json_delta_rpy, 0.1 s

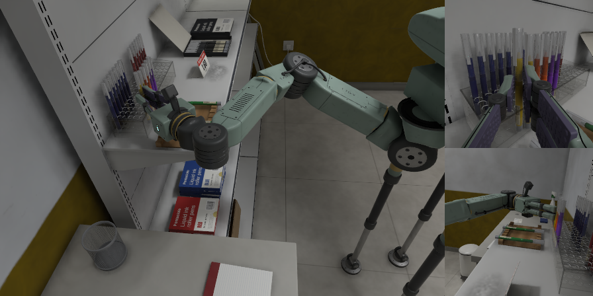R 890 -130 320, 53 -85 0, -85 -53 -1, 10. Base. Camera 786 532 728, -8 -73 -68, -98 17 -7

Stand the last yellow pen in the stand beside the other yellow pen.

{"arm": {"position": {"x": 0.0, "y": 0.2, "z": -1.6}, "grip": 0.06}}
